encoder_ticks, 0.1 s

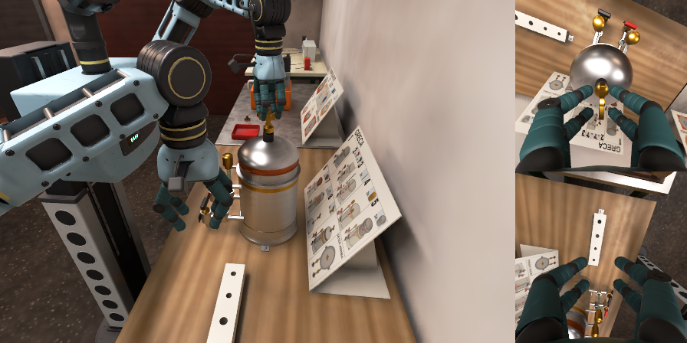R joints 132 78 -106 121 -69 107 36, 360 -315 330, 0 0 -100, -99 -16 0, 36, tips 19 -26 131, 19 26 131, -19 26 131, -19 -26 131. L joints 146 5 -129 80 -29 82 157, 451 15 378, 0 1 -100, -31 95 1, 21, tips 19 19 131, 19 -19 131, -19 -19 131, -19 18 131. Torso joints 654. Base. Camera 492 -646 634, -9 83 -55, 100 10 -2
3555,2938,842,3428,1264,3267,2453,36,19,-26,131,19,26,131,-19,26,131,-19,-26,131,3710,2099,576,2953,1720,2976,3835,21,19,19,131,19,-19,131,-19,-19,131,-19,18,131,654,0,0,2048

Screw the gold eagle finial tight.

3555,2938,842,3428,1264,3267,2454,36,19,-26,130,19,26,130,-19,25,130,-19,-25,130,3710,2105,574,2964,1719,2966,3838,21,19,18,131,19,-19,131,-19,-18,131,-19,18,131,654,0,0,2048
